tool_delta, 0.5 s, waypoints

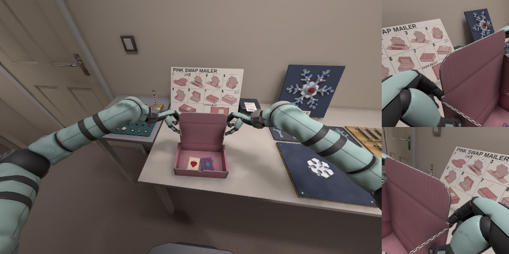R 131 375 361, -60 79 -13, -29 -6 96, 13, tips 11 21 104, 13 57 105, 5 37 63. L -51 375 376, 57 79 -23, -44 5 -90, 14, tips 11 -21 105, 13 -57 106, 6 -36 62. Base. Camera 541, -1 70 71, 100 2 0

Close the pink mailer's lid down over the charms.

R502501501501502499498t504502500i500500500m500499500 L502498502500502500497t505497499i500500500m500500500 B500500500
